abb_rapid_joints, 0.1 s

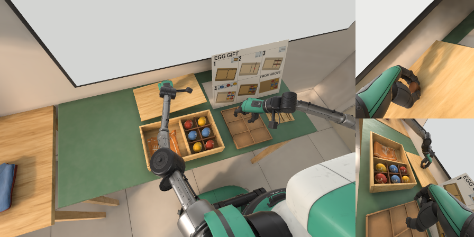R joints 61 59 -61 122 65 -61 14, 453 -111 141, 0 0 -100, 70 71 0, 32, tips 15 14 124, 15 80 126, 6 43 74, -10 40 66, -21 39 59. L joints 71 18 -62 42 50 -43 15, 740 172 51, 9 -1 -100, -98 16 -9, 12, tips 16 -35 122, 25 -61 124, 4 -63 124, -10 -40 61, -21 -40 55. Torso joints 255. Base. Camera 157 303 909, 44 -14 -89, -28 -96 1
T_ROB_R: MoveAbsJ [60.9,58.9,-61.3,122.4,64.8,-60.7,14.2], vmax, fine, tool0;
T_ROB_R: g_MoveTo 32.5;
T_ROB_R: Set_thumb [15.2,14.1,124.0];
T_ROB_R: Set_index [15.2,79.7,125.6];
T_ROB_R: Set_middle [6.0,43.5,74.4];
T_ROB_R: Set_ring [-9.7,39.8,65.7];
T_ROB_R: Set_little [-21.4,39.1,59.5];
T_ROB_L: MoveAbsJ [71.0,18.2,-61.7,41.9,49.6,-43.2,14.6], vmax, fine, tool0;
T_ROB_L: g_MoveTo 12.2;
T_ROB_L: Set_thumb [15.6,-34.9,122.1];
T_ROB_L: Set_index [24.9,-61.4,124.4];
T_ROB_L: Set_middle [4.4,-62.8,124.1];
T_ROB_L: Set_ring [-9.6,-40.3,60.7];
T_ROB_L: Set_little [-20.8,-40.0,55.0];
Set_torso [255.2];
Set_base [0.0,0.0,0.0];

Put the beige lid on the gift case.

T_ROB_R: MoveAbsJ [60.8,59.0,-61.3,122.5,64.8,-60.7,14.3], vmax, fine, tool0;
T_ROB_R: g_MoveTo 33.0;
T_ROB_R: Set_index [15.2,79.8,125.6];
T_ROB_R: Set_middle [6.0,43.5,74.6];
T_ROB_R: Set_ring [-9.8,39.7,65.7];
T_ROB_R: Set_little [-21.2,39.1,59.5];
T_ROB_L: MoveAbsJ [72.3,20.6,-61.0,47.0,49.1,-47.5,16.3], vmax, fine, tool0;
T_ROB_L: g_MoveTo 0.0;
T_ROB_L: Set_thumb [18.1,-61.4,110.7];
T_ROB_L: Set_index [20.8,-45.9,118.4];
T_ROB_L: Set_middle [5.4,-46.8,117.1];
T_ROB_L: Set_ring [-9.7,-40.3,58.6];
T_ROB_L: Set_little [-20.9,-39.9,53.0];
Set_base [0.0,0.1,0.0];
